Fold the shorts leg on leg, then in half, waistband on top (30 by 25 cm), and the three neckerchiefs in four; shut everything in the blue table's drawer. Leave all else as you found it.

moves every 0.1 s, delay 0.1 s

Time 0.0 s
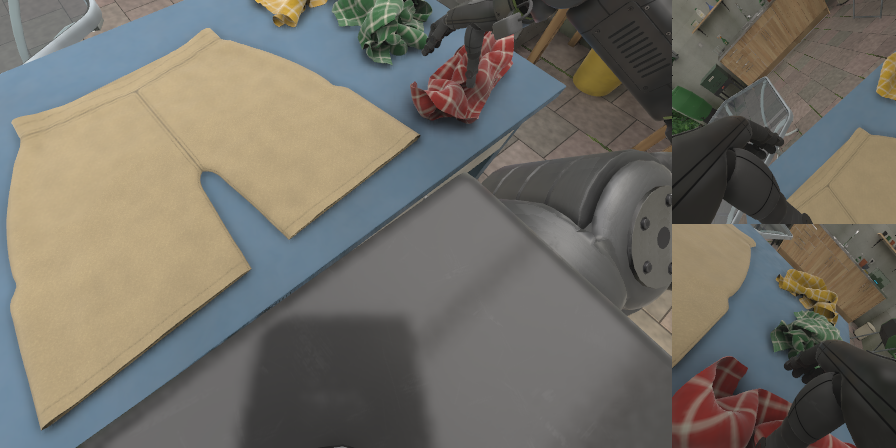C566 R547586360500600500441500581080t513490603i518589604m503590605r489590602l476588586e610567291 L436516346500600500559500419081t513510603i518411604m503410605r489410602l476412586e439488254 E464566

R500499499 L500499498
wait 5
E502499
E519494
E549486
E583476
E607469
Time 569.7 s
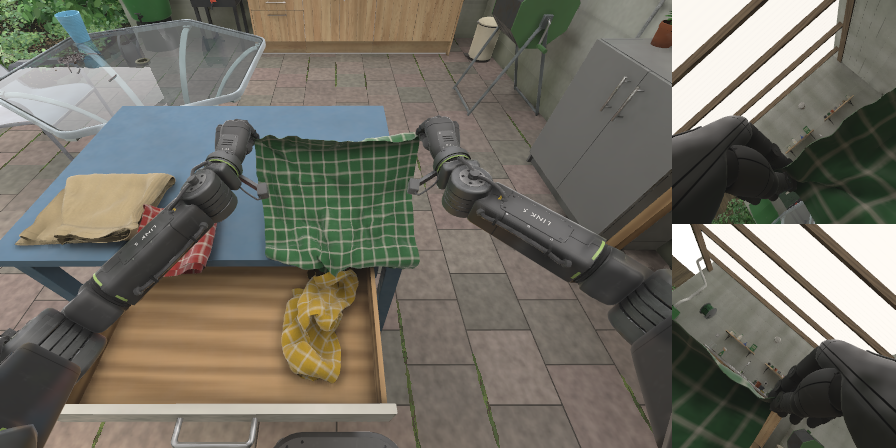C550 R547593390491556583494417555000t512539605i518544606m504538605r490539603l477540592e601587283 L456593388509556582494583445000t510463605i519459605m503457606r490462602l477460592e406602278 E500550

Re501499503 Le499501503
Re502501504 Le498504505
Re503505504 Le497507506
Re503508505 L500498499e496509508
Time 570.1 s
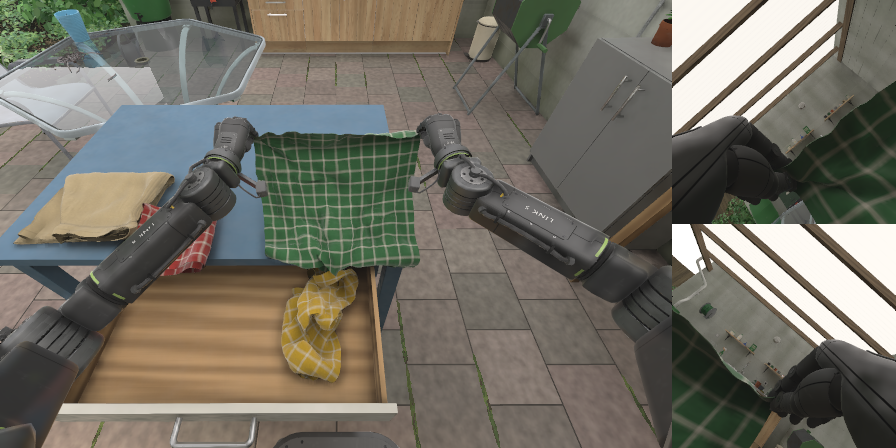C550 R547590390491556583494417555000t512539605i518544606m504538605r490539603l477540592e602584284 L456590388509556582494583444000t510463605i519459605m503457606r490462602l477460592e406600279 E500550

Re503510505 Le496510508
Re503511505 Le496510509
Re502511504 L500499499e496510508
Re501509504 Le497509507
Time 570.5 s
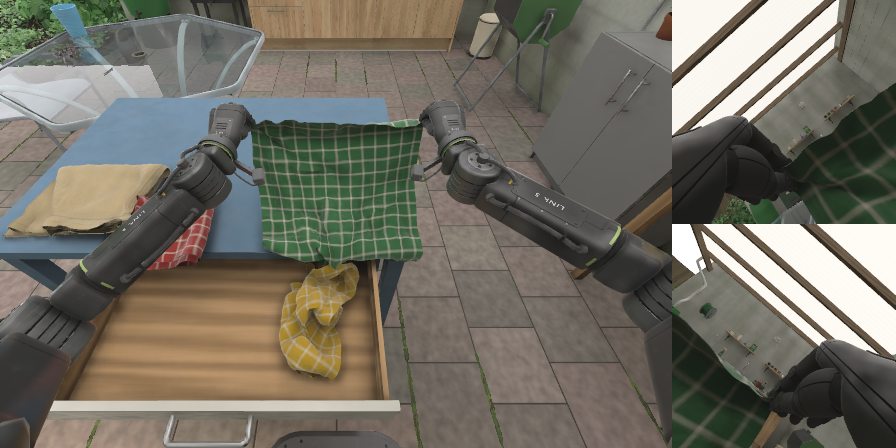C550 R547583390491556583494417555000t512539605i518544606m504538605r490539603l477540592e604580285 L456583388509556582494583444000t510463605i519459605m503457606r490462602l477460592e404596282 E500550

R500500499
Re500505502 Le500504504
hold
hold
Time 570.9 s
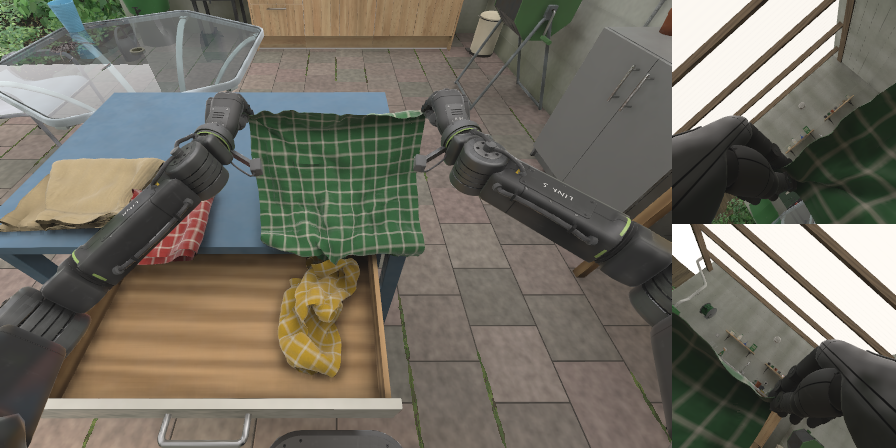C550 R547580390491556583494417555000t512539605i518544606m504538605r490539603l477540592e604578285 L456579388509556582494583444000t510463605i519459605m503457606r490462602l477460592e403594283 E500550

hold
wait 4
R499501503 L500502502500499500500
R499503507500501500500 L500503507
R499505513 L500506512499499500500
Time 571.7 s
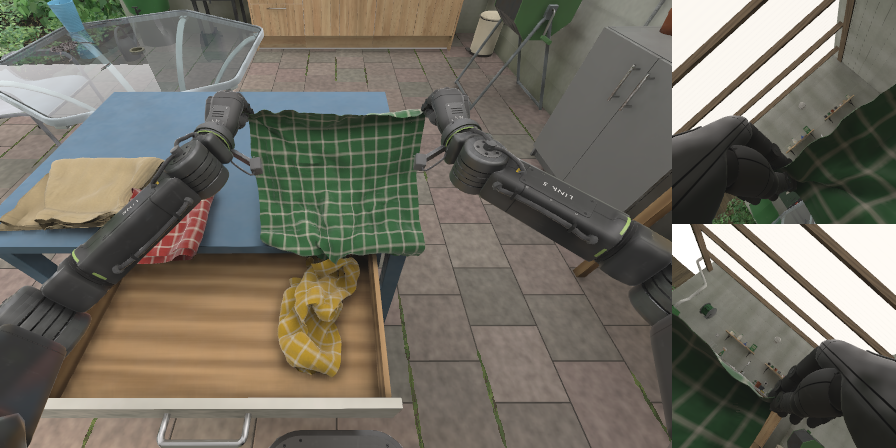C550 R547580391491556583494417555000t512539605i518544606m504538605r490539603l477540592e604579286 L456579388509556582494583444000t510463605i519459605m503457606r490462602l477460592e403594283 E500550

R500507516499501500500 L500507515499499500500
R500508519499501500500 L500508517
R500509520499502500500 L500508519500498500500
R500509522 L500509520
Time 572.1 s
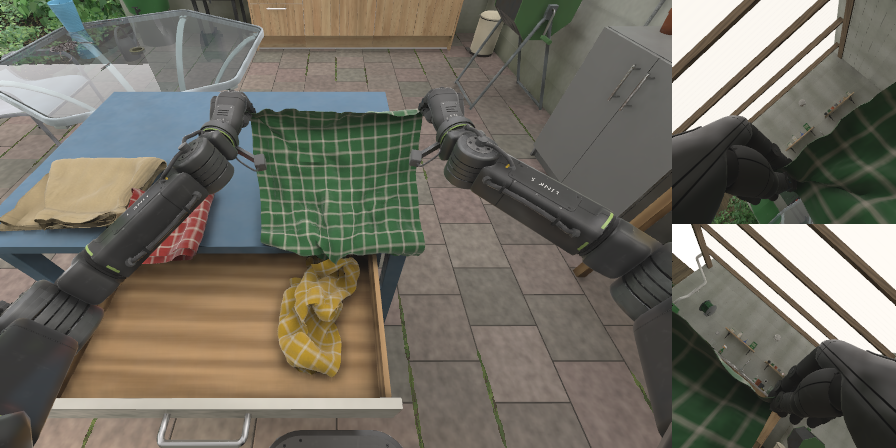C550 R547583398492557582495418556000t512539605i518544606m504538605r490539603l477540592e599580289 L456582394508557582495582444000t510463605i519459605m503457606r490462602l477460592e408595286 E500550

R500510523500502499500 L500511522499498500500
R500511524500502499500 L500511522
R500511524 L500511523499498500500
R500511524e477501515 L500511522
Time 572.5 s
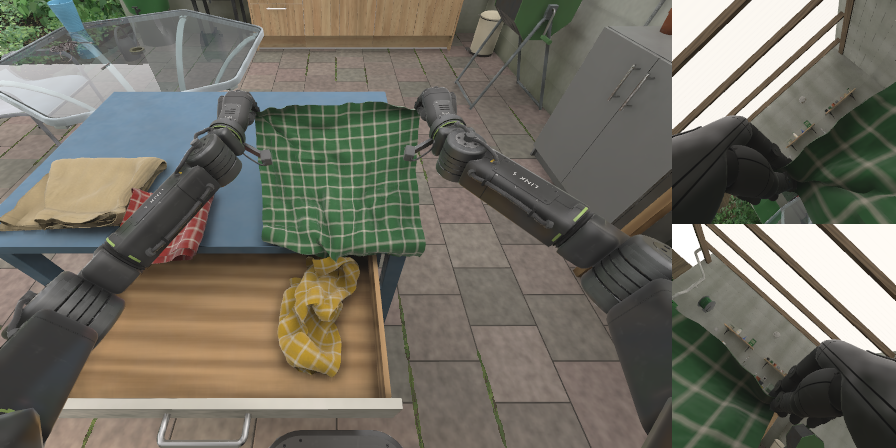C550 R547587406494557582495418557000t512539605i518544606m504538605r490539603l477540592e592582293 L456586402506558582496582443000t510463605i519459605m503457606r490462602l477460592e413595290 E500550

R499511523500501500500 L500511521
R500510522 L500510519
R500509520500502500500 L500510518500499500500
R500507517 L500509515
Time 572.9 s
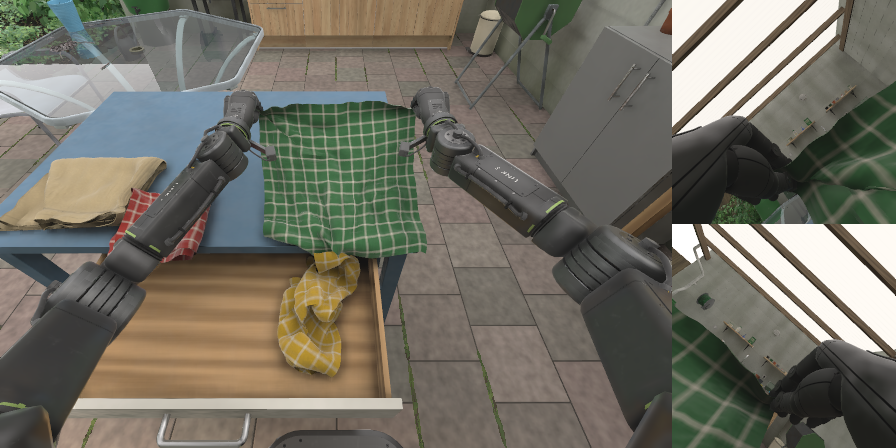C550 R547590414495557582496418557000t512539605i518544606m504538605r490539603l477540592e585582297 L456590409505558581496582442000t510463605i519459605m503457606r490462602l477460592e420595293 E500550

R499507513 L500507512
R500504508 L500504507501499500500e510497506
L500501503e506497504
Le503498503
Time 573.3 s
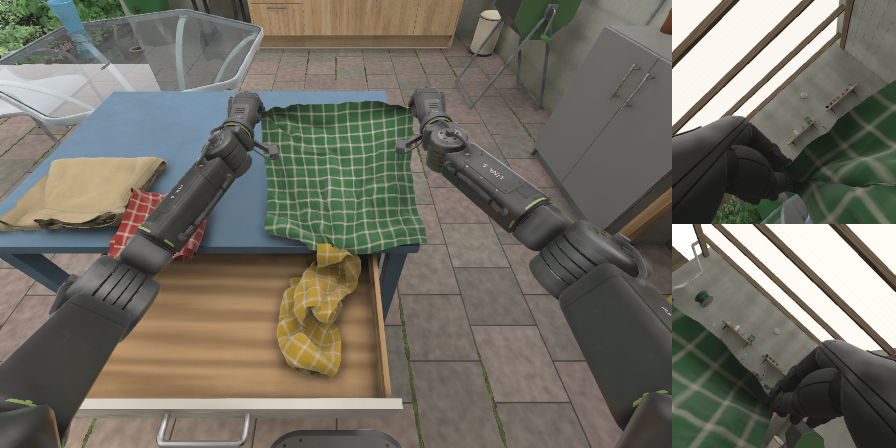C550 R547592418496557582497418557000t512539605i518544606m504538605r490539603l477540592e580583299 L456592413505557582497582443000t510463605i519459605m503457606r490462602l477460592e423594295 E500550

R500499498
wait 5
R500498499 L500498499
Re500500502 Le500501502
Re501503503 Le498504504
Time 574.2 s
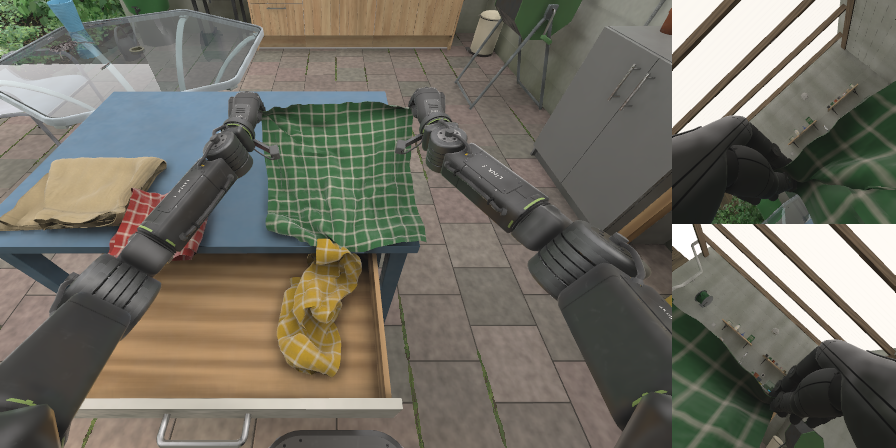C550 R547592418496557582497418557000t512539605i518544606m504538605r490539603l477540592e580583299 L456592413505557582497582443000t510463605i519459605m503457606r490462602l477460592e423594295 E500550

R500498498e503506503 Le496507505
Re504508503 Le495508505
Re504508504 Le495509505
Re503508504 Le496509505
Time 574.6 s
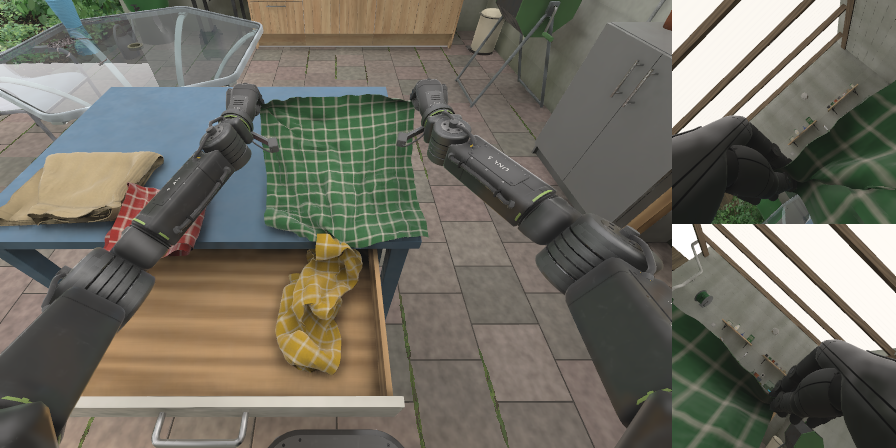C550 R547586418496557582497418557000t512539605i518544606m504538605r490539603l477540592e582579300 L456586413504557582497582443000t510463605i519459605m503457606r490462602l477460592e421591296 E500550

R500500499e502507503 L500499498e497508505
Re501505503 Le498506504
hold
L500499499
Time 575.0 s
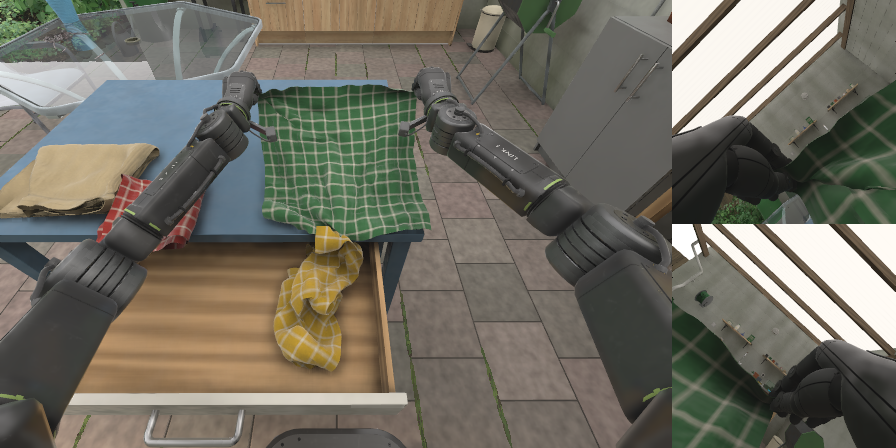C550 R547581418496557582496418557000t512539605i518544606m504538605r490539603l477540592e584576301 L456581413504557582497582443000t510463605i519459605m503457606r490462602l477460592e419588297 E500550

hold
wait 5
R500501500 L500501502
R500502501499500500500 L500503505499500500500
R500505503 L500505510
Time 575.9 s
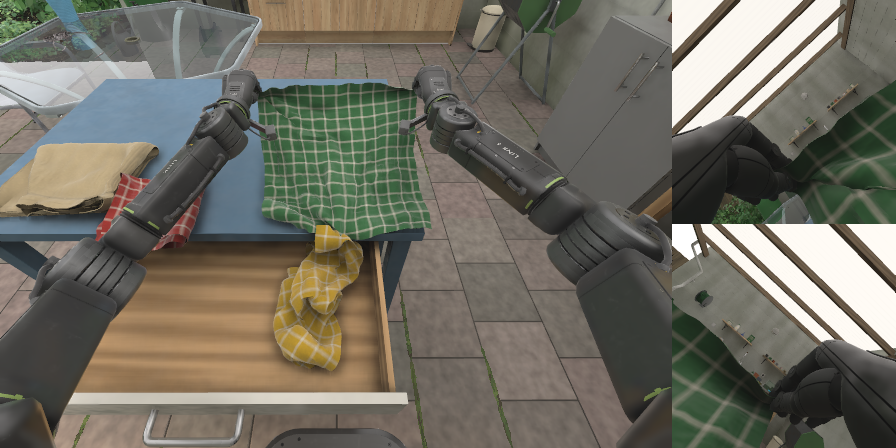C550 R547581418496557582496418557000t512539605i518544606m504538605r490539603l477540592e583576301 L456581413505557582497582443000t510463605i519459605m503457606r490462602l477460592e420588298 E500550

R500506505 L499506512
R500508506499500500500 L499508514499500500500
R500508506 L500508515
R500509507499500500500 L500509516499500500500
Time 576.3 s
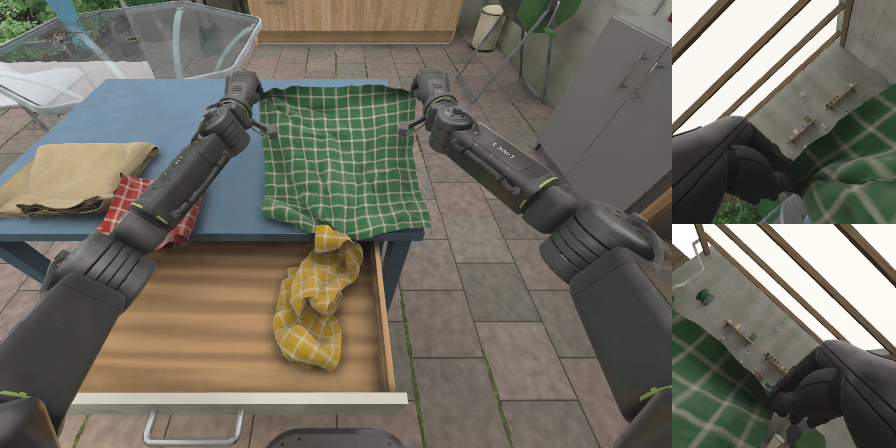C550 R547584420496558581496419558000t512539605i518544606m504538605r490539603l477540592e580576302 L456583418505558581497581442000t510463605i519459605m503457606r490462602l477460592e425587300 E500550

R500509507499500500500 L500508517499500500500
R500509506 L499508516
R500508505499500500500 L499508515499500500500
R500506504 L500506512
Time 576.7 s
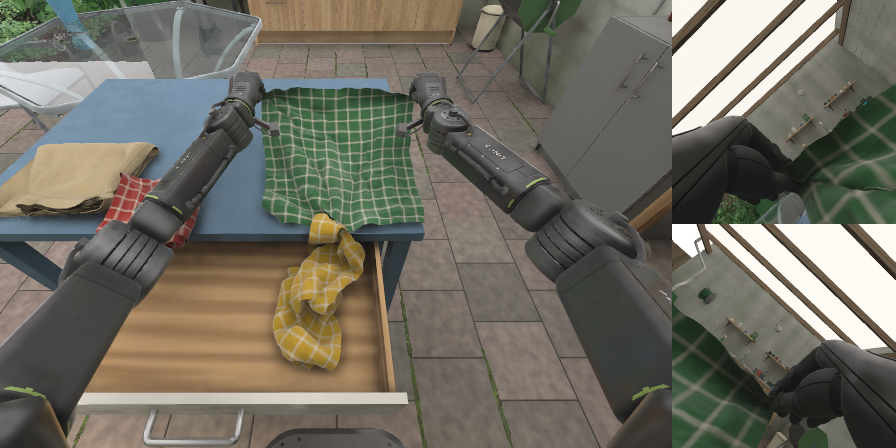C550 R547587423496559581496419559000t512539605i518544606m504538605r490539603l477540592e576577303 L456587424505559580497581441000t510463605i519459605m503457606r490462602l477460592e432584303 E500550

R500505503499500500500 L501505509499500500500
L501503505
R499501500 L500501501
hold
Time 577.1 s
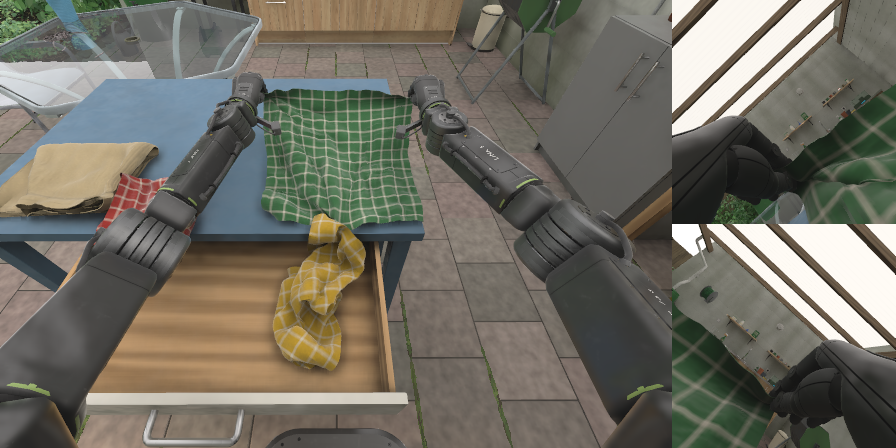C550 R547589424495560580496420560000t512539605i518544606m504538605r490539603l477540592e574577304 L456589427505560580497580440000t510463605i519459605m503457606r490462602l477460592e436582305 E500550

hold
R500498498
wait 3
R500497498 L499498497
hold
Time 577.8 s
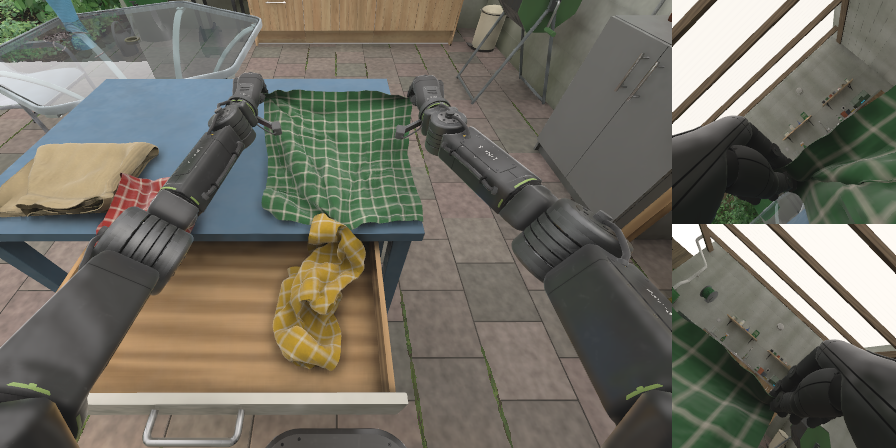C550 R547589424495560580496420560000t512539605i518544606m504538605r490539603l477540592e574577304 L456589428505560580497580440000t510463605i519459605m503457606r490462602l477460592e436582305 E500550

hold
L500498497
hold
hold
hold
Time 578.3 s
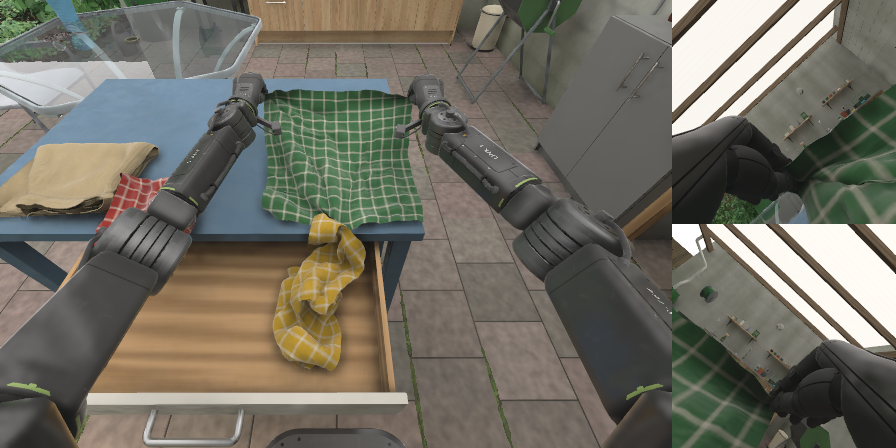C550 R547589424495560580496420560000t512539605i518544606m504538605r490539603l477540592e574577304 L456589427505560580497580440000t510463605i519459605m503457606r490462602l477460592e436582305 E500550

R500498496 L499498496 B501500500
R500498494 L499498494 B503500500
R499499490 L498498490 B507499500
R498499488 L498499487 B510498500
R498500485 L498500485 B513498500
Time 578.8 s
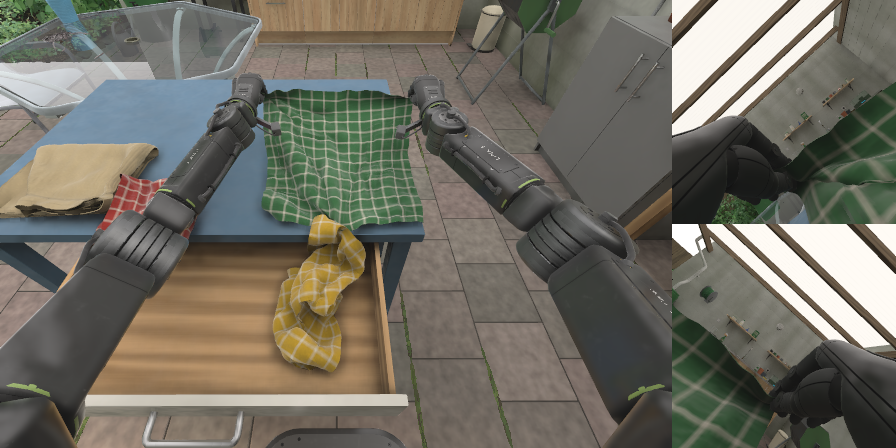C550 R547589423496560580497420560000t512539605i518544606m504538605r490539603l477540592e577578304 L456588426505560580497580440000t510463605i519459605m503457606r490462602l477460592e433584305 E500550

R498500484 L498500484 B513498500
R498499483 L498499483500500500500 B513498500
R498498484 L497499484 B511498500
R499498487 L499498487 B508499500
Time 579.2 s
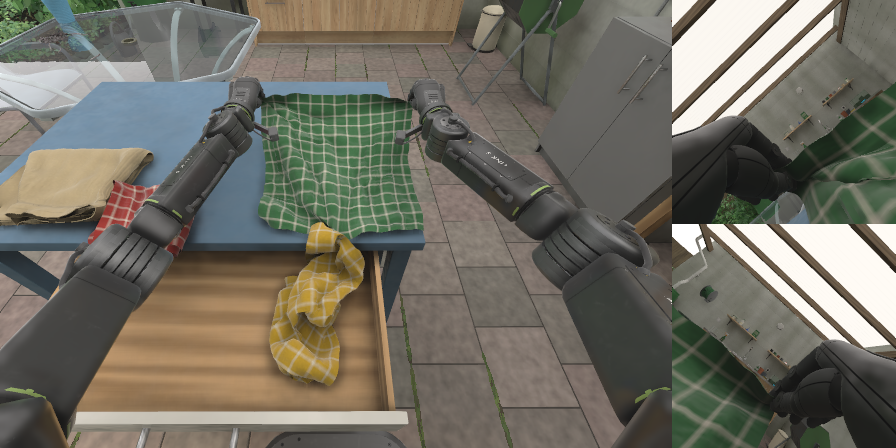C550 R547589418496560580497420560000t512539605i518544606m504538605r490539603l477540592e583579300 L455589420505560580497580440000t510463605i519459605m503457606r490462602l477460592e426587301 E500550

R499499492 L499499492
R499499495
hold
hold
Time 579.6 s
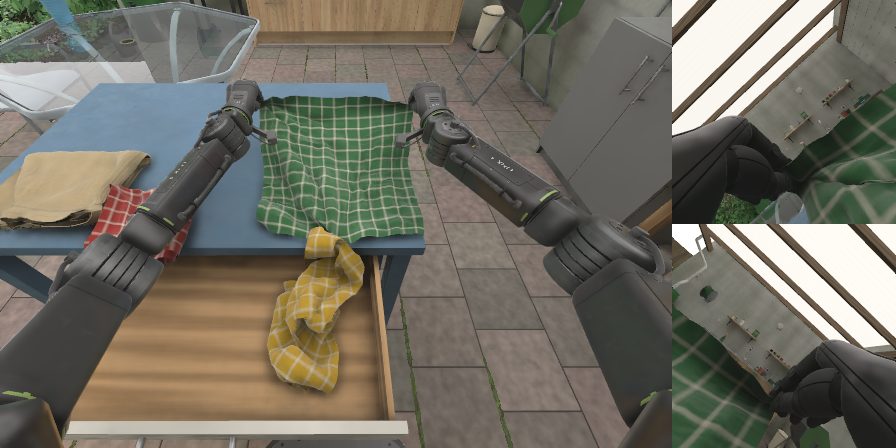C550 R546589415496560580496420560000t512539605i518544606m504538605r490539603l477540592e584580299 L455589418505560580497580440000t510463605i519459605m503457606r490462602l477460592e425588299 E500550

hold
hold
hold
hold
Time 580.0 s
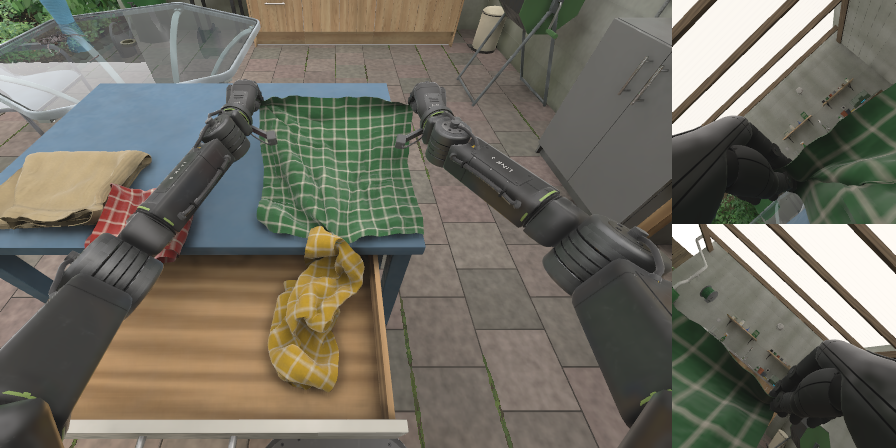C550 R546589415495560580496420560000t512539605i518544606m504538605r490539603l477540592e584580299 L455589418505560580497580440000t510463605i519459605m503457606r490462602l477460592e425588299 E500550

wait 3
R500501499 L500501502
R500502499 L501502506
R500504500499500500500 L501504510499500500500
R500505500 L502505512
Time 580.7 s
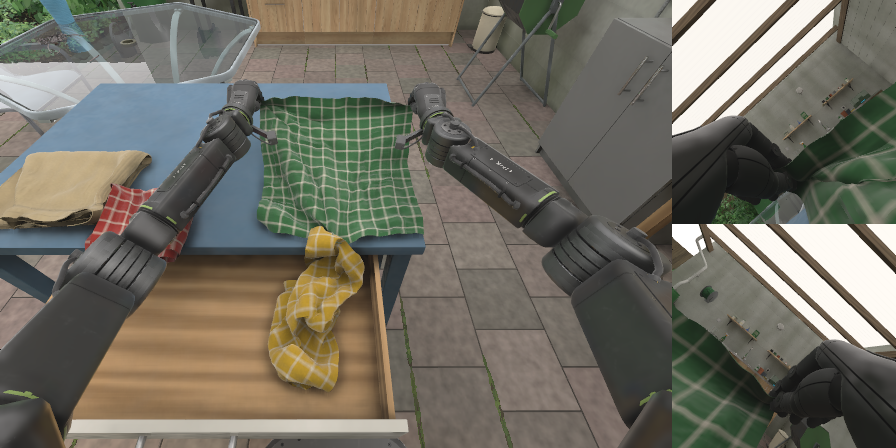C550 R546590415495560580497420560000t512539605i518544606m504538605r490539603l477540592e583580299 L455590420505560580497580440000t510463605i519459605m503457606r490462602l477460592e427587301 E500550

R500505500 L501505512
R500505499499500500500 L502505510499500500500
L501502506
L501501502
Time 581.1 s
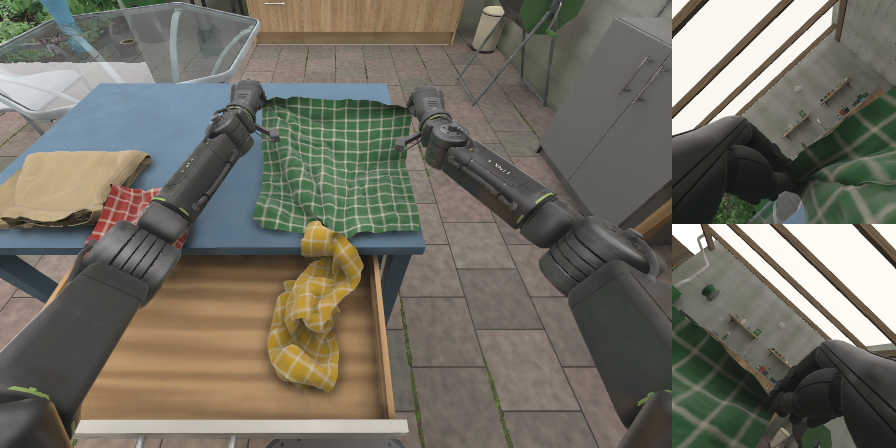C550 R546592416495561579496421561000t512539605i518544606m504538605r490539603l477540592e583581299 L456592424505561579497579439000t510463605i519459605m503457606r490462602l477460592e432585303 E500550

R500499499
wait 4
R500499499
R500500499
hold
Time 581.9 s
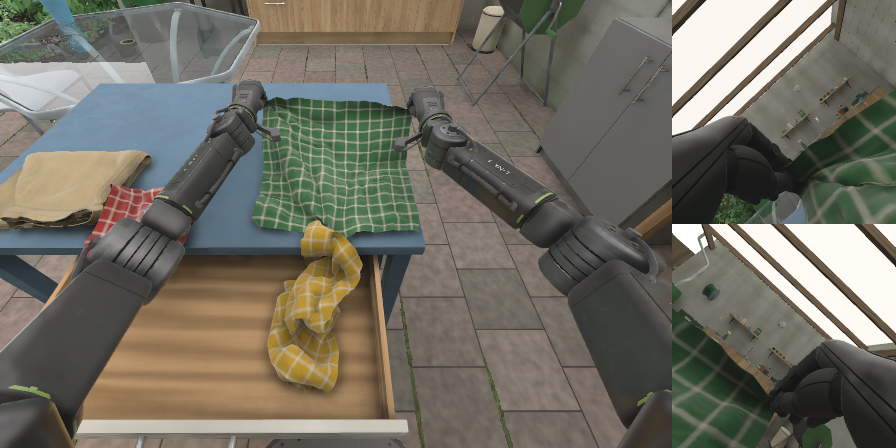C550 R546592416495561579496421561000t512539605i518544606m504538605r490539603l477540592e583581299 L456592425505562579497579439000t510463605i519459605m503457606r490462602l477460592e433585303 E500550

hold
hold
R501502497 L501501496
R503505494 L503504493
R505507492 L504508491
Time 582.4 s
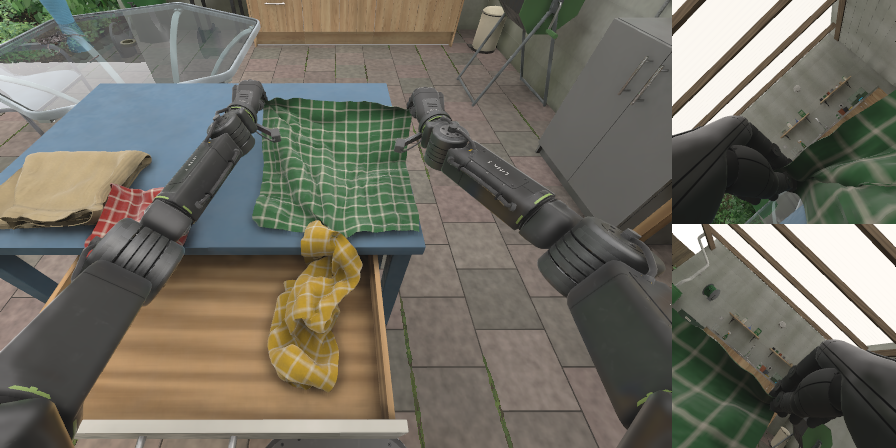C550 R546593415495561579496421561000t512539605i518544606m504538605r490539603l477540592e583581299 L456592424505562579497579439000t510463605i519459605m503457606r490462602l477460592e432586303 E500550

R506509490 L505509489
R506509488 L506509487
R506508487 L506508486
R506506485 L505505485
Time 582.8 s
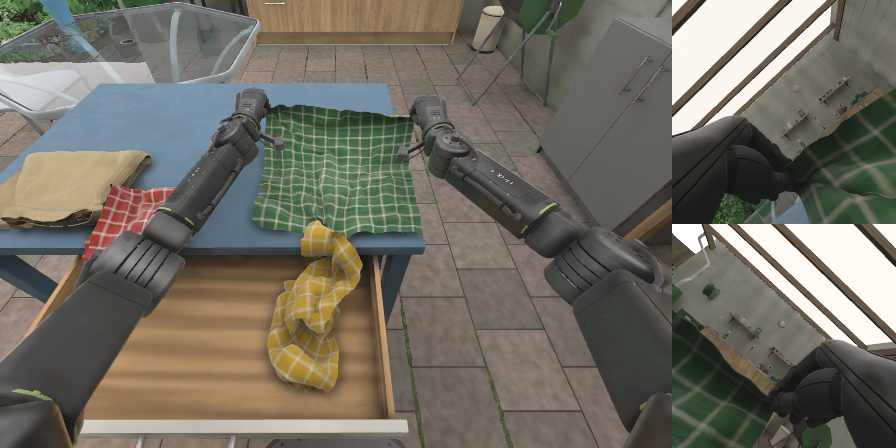C550 R549596412495561579497421561000t512539605i518544606m504538605r490539603l477540592e586584296 L458596421505562579497579439000t510463605i519459605m503457606r490462602l477460592e431590300 E500550

R504503484 L504503483
R504500482 L503500481
R503498481 L503499479
R503497479 L502497477500501500500
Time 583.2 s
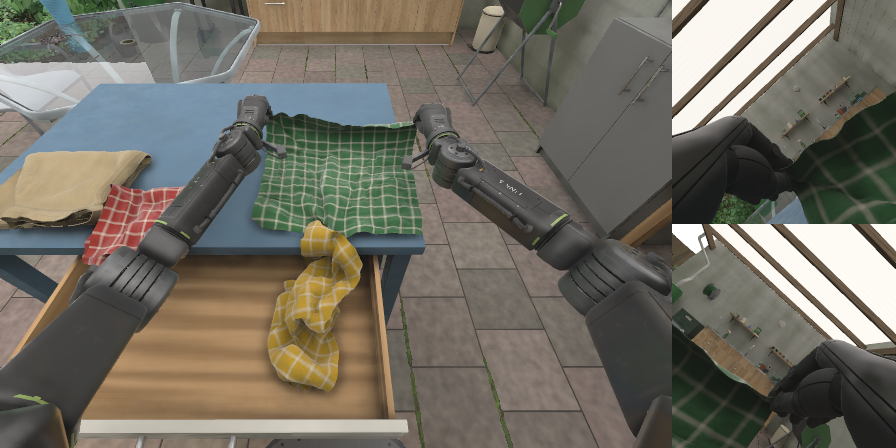C550 R550597407495561579497421561000t512539605i518544606m504538605r490539603l477540592e591585292 L459596415505561579497579439000t510463605i519459605m503457606r490462602l477460592e427594297 E500550

R502497478500499500500e517498489 L502497476
R502496476 L501496475
R501495475 L501496475e482506488
R500496474 L501496474
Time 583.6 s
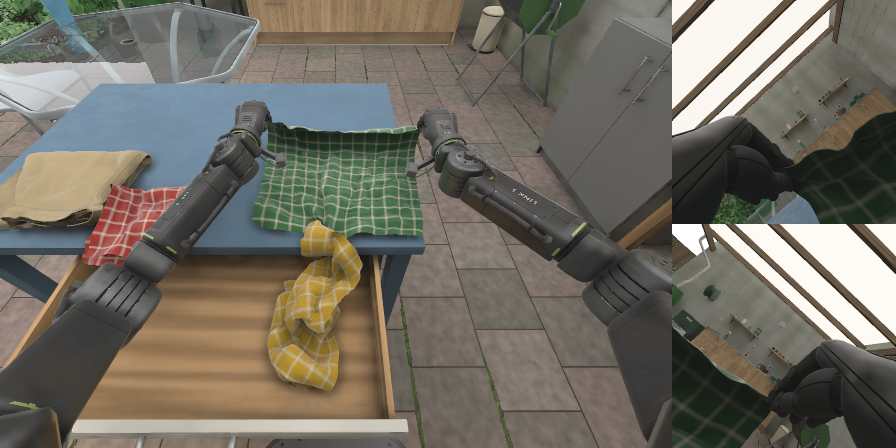C550 R551596399495561579496421561000t512539605i518544606m504538605r490539603l477540592e597585288 L460595407505561579496579439000t510463605i519459605m503457606r490462602l477460592e422597292 E500550

R500496475500499500500 L501496474500501500500
R501496475 L501496474
R501496476500499500500 L500496475
R500496476500498500500 L500496475500502500500
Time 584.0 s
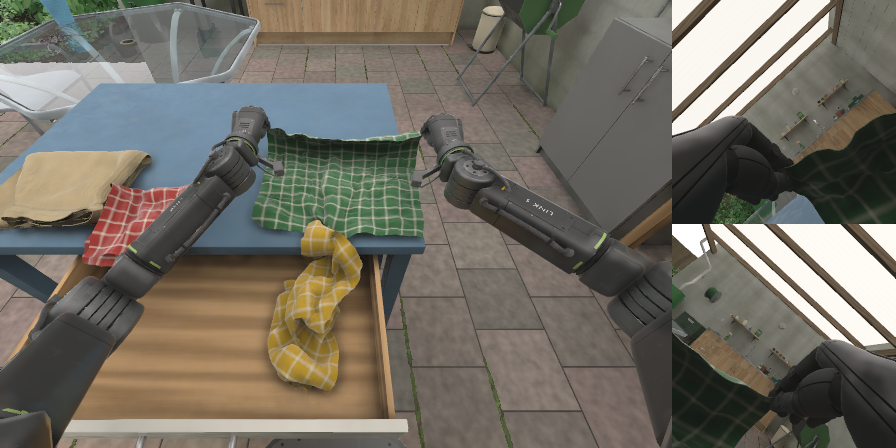C550 R551594391494561579496421561000t512539605i518544606m504538605r490539603l477540592e602585283 L460594399506561579496579439000t510463605i519459605m503457606r490462602l477460592e416599288 E500550

R500497477 L499496476
R500496478500498500500e513495489 L500497477500502500500
R500497479500498500500 L499497477500502500500
R500497479500498500500 L500497478500502500500
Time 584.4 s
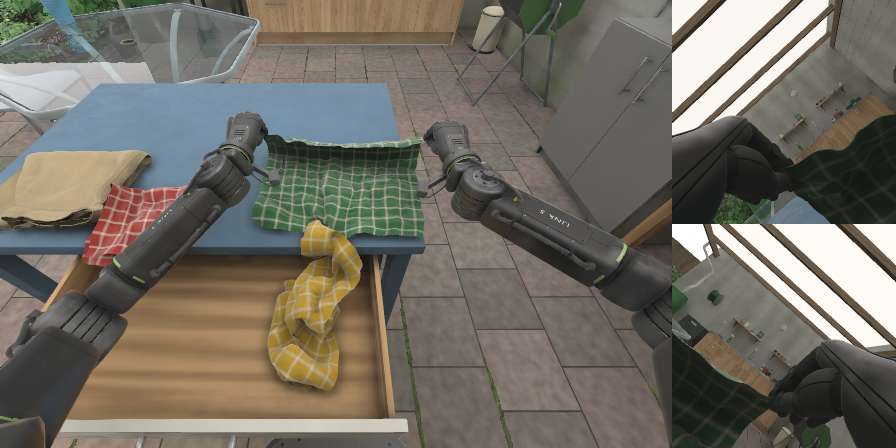C550 R551593384492561579494421561000t512539605i518544606m504538605r490539603l477540592e607584279 L460593391507561579494579439000t510463605i519459605m503457606r490462602l477460592e411601283 E500550

R500498480500498500500 L499497479500502500500
R500497481500498500500 L499498480500502500500
R500497482500498500500 L499498481500502500500
R500497483500498500500 L499498482e488497491
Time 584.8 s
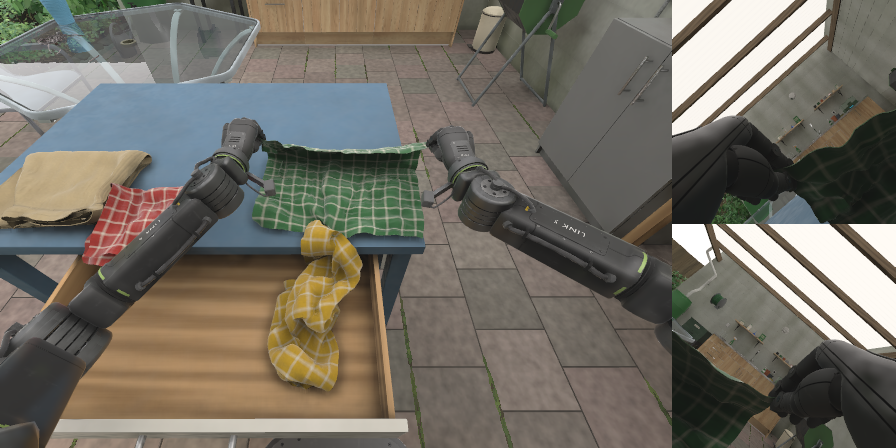C550 R551593378491561579493421561000t512539605i518544606m504538605r490539603l477540592e610583276 L460593385509562578493579439000t510463605i519459605m503457606r490462602l477460592e407601279 E500550

R500498484 L499497484500502500500e489497492
R499498485500498500500 L499498485e490497492
R499498486 L499498486
R499498488 L499498487500501499500
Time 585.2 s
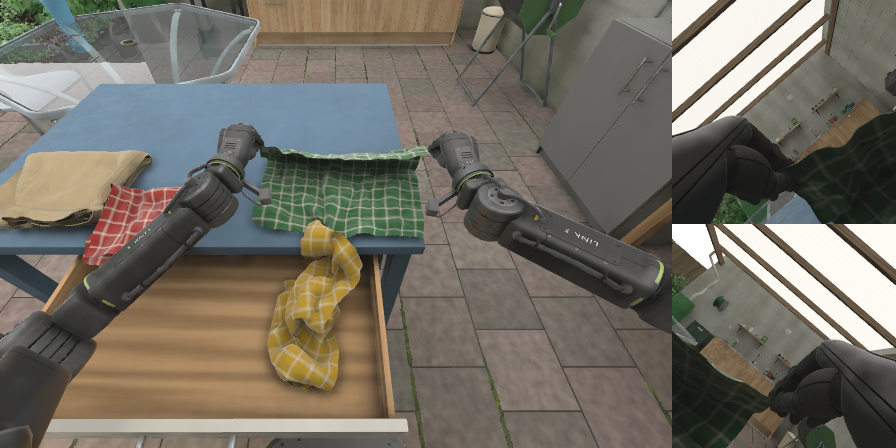C550 R551593373489561578492421561000t512539605i518544606m504538605r490539603l477540592e613582273 L460592380510562578492579439000t510463605i519459605m503457606r490462602l477460592e403601276 E500550

R500498490 L499498489
R500498493 L499499493500501500500
hold
hold
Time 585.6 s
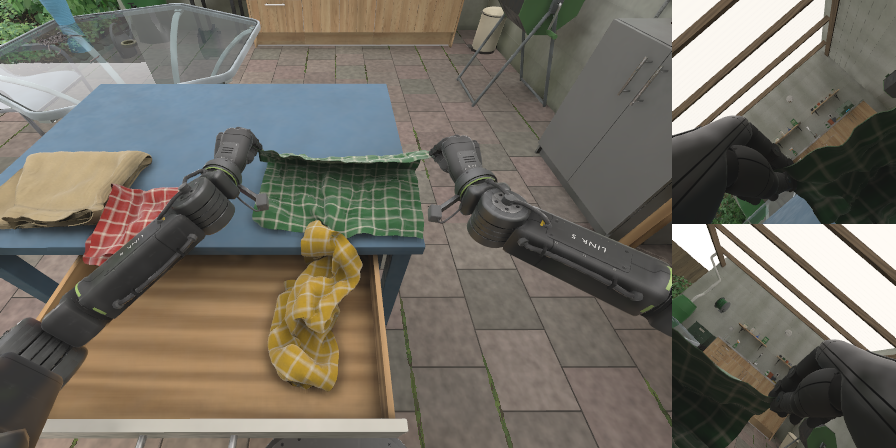C550 R551592371489561578492421561000t512539605i518544606m504538605r490539603l477540592e614582271 L459592377511562578491579439000t510463605i519459605m503457606r490462602l477460592e402601275 E500550

L500499499
hold
hold
hold
hold
L500500500
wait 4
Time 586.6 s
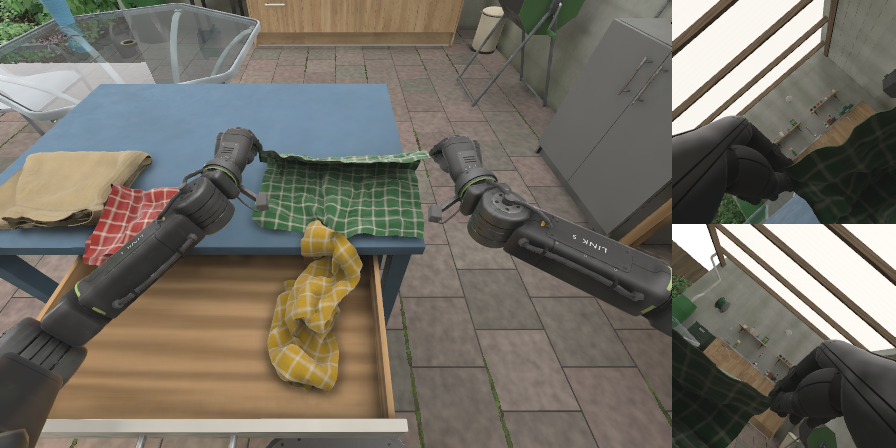C550 R551592371489561578492421561000t512539605i518544606m504538605r490539603l477540592e614582271 L459592377511562578491579439000t510463605i519459605m503457606r490462602l477460592e402601275 E500550

hold
R499500495500499500500 L500500496
R499500492 L499500493500501500500
R499500487 L499501489500502500500
R499500485500499500500 L498500487
R499501483 L498502485500502500500
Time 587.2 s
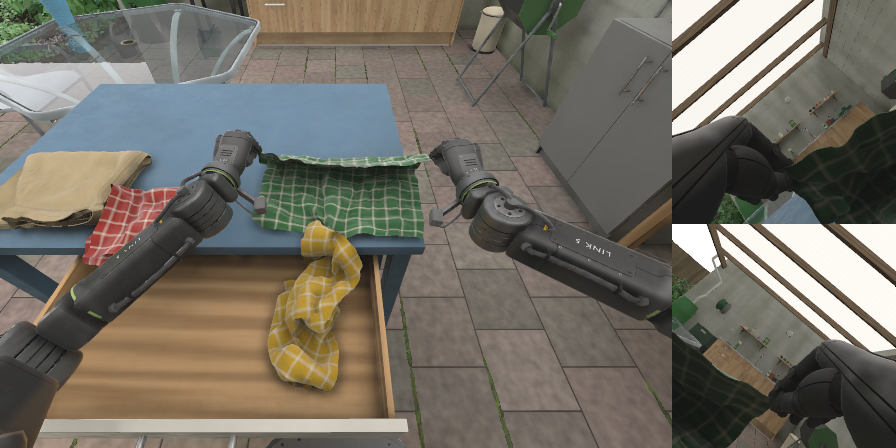C550 R550593368488561578491421561000t512539605i518544606m504538605r490539603l477540592e615581269 L459593375512562578490579439000t510463605i519459605m503457606r490462602l477460592e400601273 E500550

R498502482500499500500 L498503484500502500500
R498503480 L498503484500503500500
R498504479500499499500 L498504483500503500500
R498504479500498499500e507496490 L498504483500503500500
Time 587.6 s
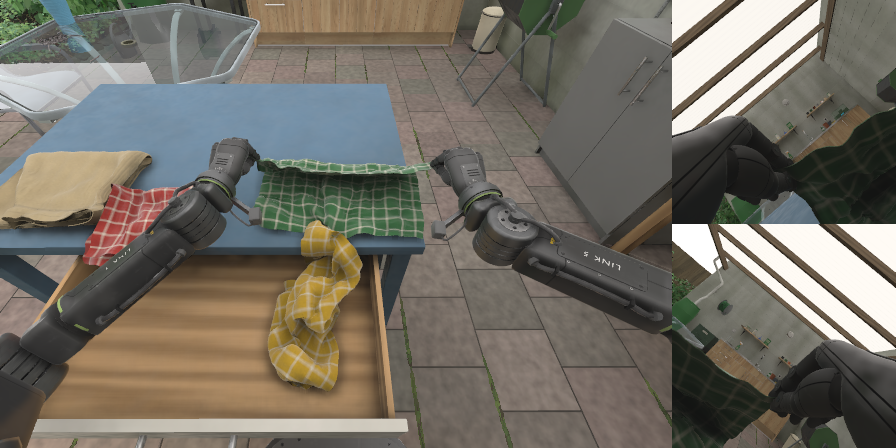C550 R550593361487561578490421560000t512539605i518544606m504538605r490539603l477540592e617581266 L459594370515562577489579439000t510463605i519459605m503457607r490462602l477460592e397601269 E500550

R498505479e506497490 L498505482500503500500
R498506479500498500500e506496490 L498506483500503500500
R497506478 L498507483500503500500
R498508478 L498508484500504500500
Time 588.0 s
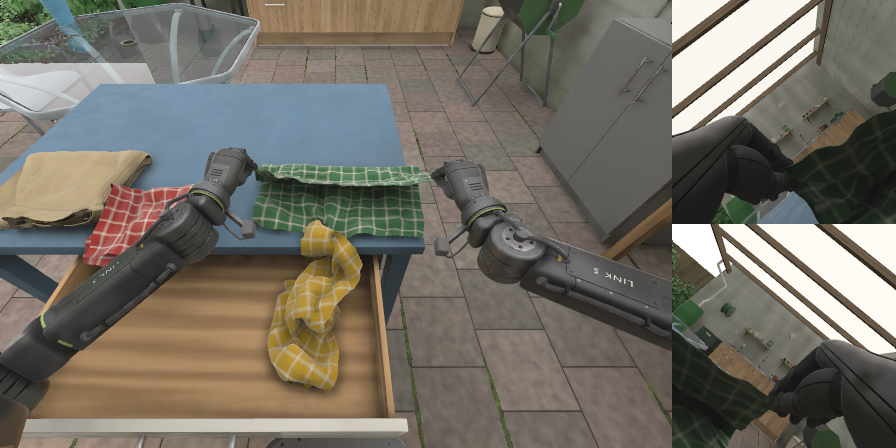C550 R549595355486561578489421560000t512539605i518544606m504538605r490539603l477540592e619580262 L458596364517562577486579440000t510463605i519459605m503457607r490462602l477460592e394601264 E500550

R498508479500499500500 L498509485500504500500
R498509480500498500500 L498510486500504500500
R498510482 L498510486500504500500
R498511482 L499510487
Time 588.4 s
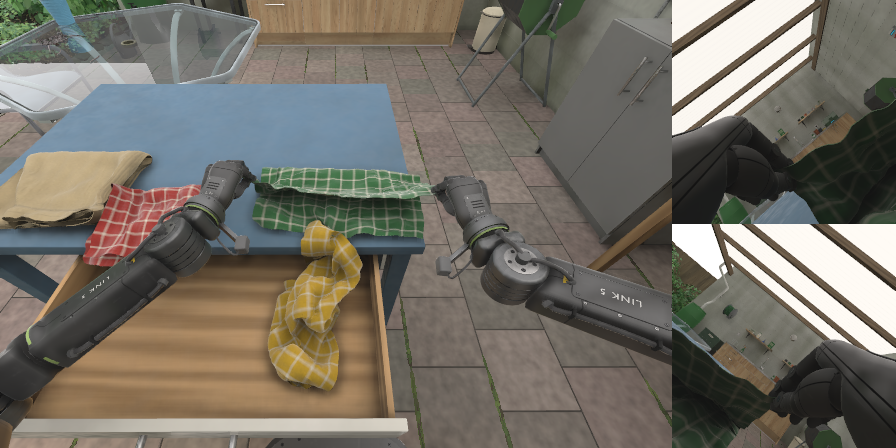C550 R548599348485561578488421560000t512539605i518544606m504538605r490539603l477540592e620580259 L458599360521562576484579441000t510463605i519459605m503457607r490462602l477460592e392601259 E500550

R498511484500499500500 L499510488500503500500
R498511485 L498510490500503500500
R498510486500499500500 L498509491500503500500
R499509488500499500500 L499509492
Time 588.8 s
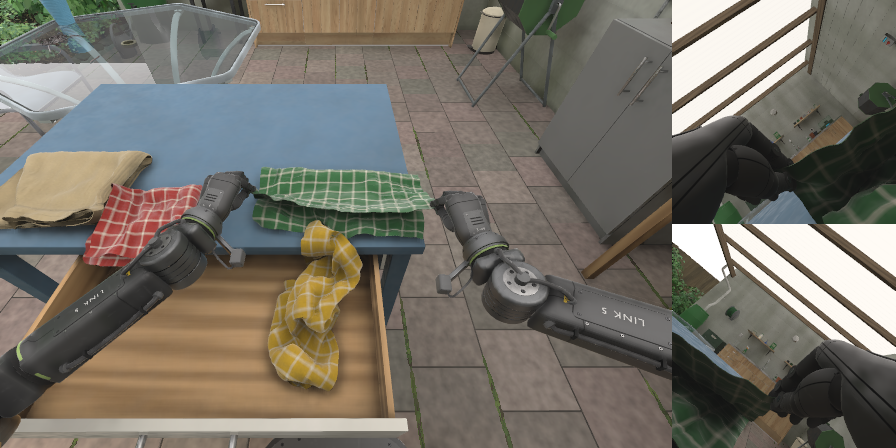C550 R547602343484561577487421560000t512539605i518544606m504538605r490539603l477540592e621581256 L457602356523562575482579441000t510463605i519459605m503457607r490462602l477460592e391601255 E500550

R499508490500499500500 L499507493500502499500
Le498499497
L499502497500501500500
hold
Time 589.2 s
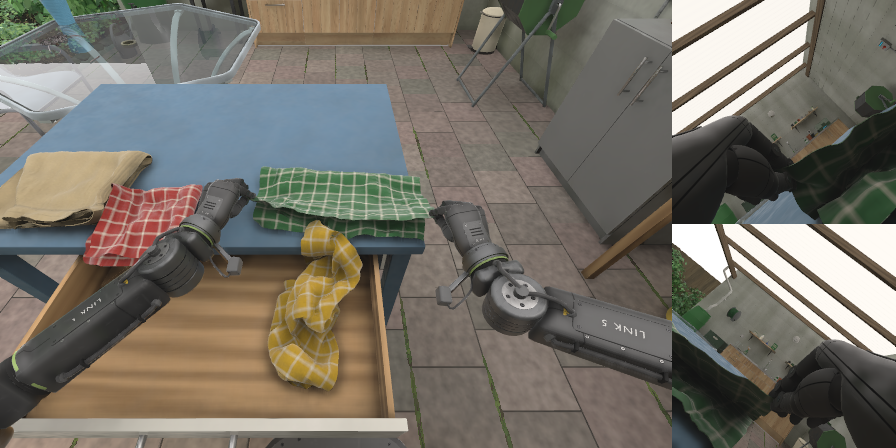C550 R547604341484561577487421560000t512539605i518544606m504538605r490539603l477540592e621581255 L457604355525562575481579441000t510463605i519459605m503457607r490462602l477460592e390601254 E500550

R500500499 L500500499
hold
hold
R497501500498499499500 L500500498
R494504501495498499500 L500502498
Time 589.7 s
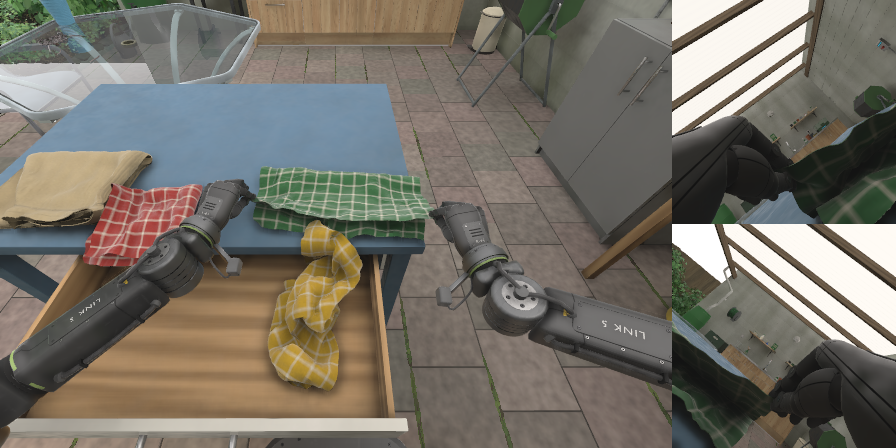C550 R547605341483562577487421560000t512539605i518544606m504538605r490539603l477540592e621581255 L457605355525562575481579441000t510463605i519459605m503457607r490462602l477460592e390601254 E500550

R491507502492497498500 L500503497
R490510502490497498500 L500504496499500500500
R490512503489496497500 L500505496
R491514502488496497500 L500505496498500500500
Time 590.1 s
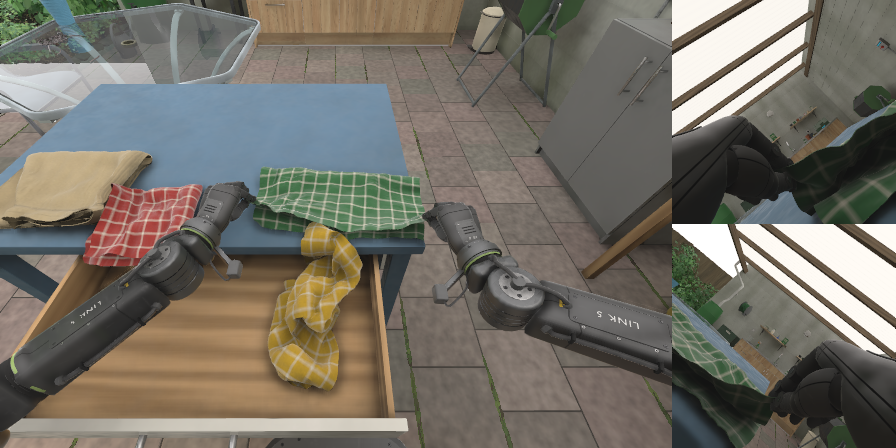C550 R544608342482570570483428567000t512539605i518544606m504538605r490539603l477540592e620581257 L457606354525562574481578441000t510463605i519459605m503457607r490462602l477460592e390602253 E500550

R493515502489496497500 L500505496
R495516501490497497500 L500505496498500501500
R496516500491498498500 L500504496
R498514500493500498500 L500503496
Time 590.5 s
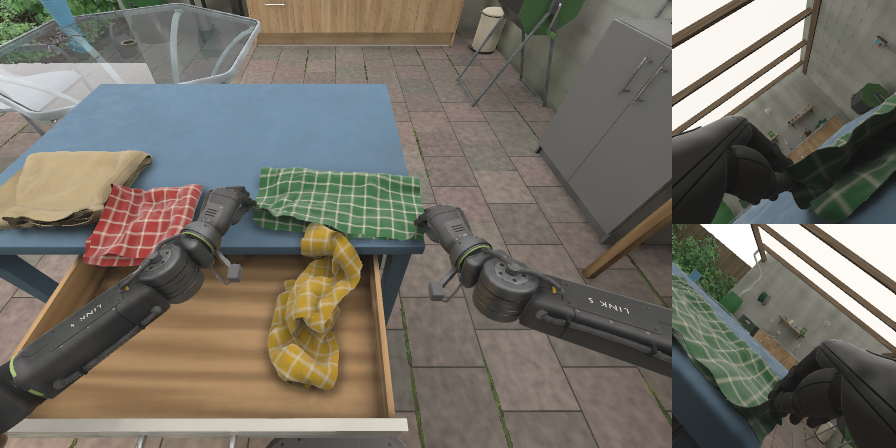C550 R542614342482578560478437575000t512539605i518544606m504538605r490539603l477540592e619582260 L457608353524564573480577439000t510463605i519459605m503457607r490462602l477460592e390601252 E500550

R499509499495500499500e498498506
R499505499
hold
hold
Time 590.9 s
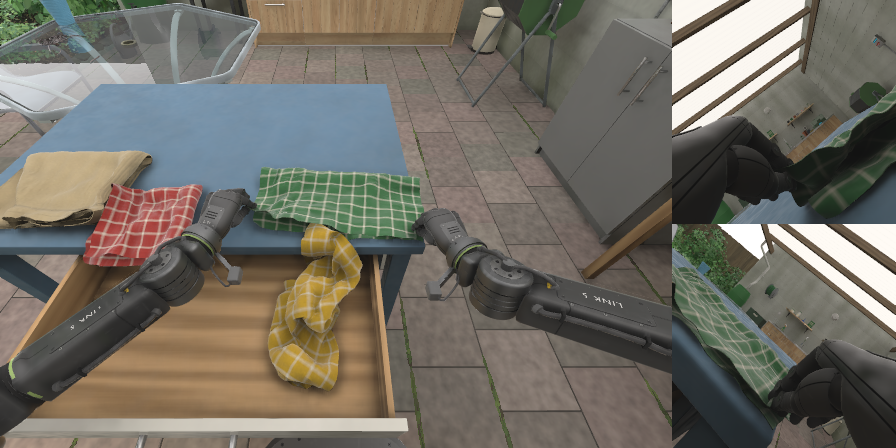C550 R542616342483581557477441577000t512540604i518544606m504538605r490539603l477540592e619581261 L457608352524564573480577439000t510463605i519459605m503457607r490462602l477460592e390602252 E500550

hold
R501501497
R501501495 L500500499
R501501491500499500500
R501500489 L501500498
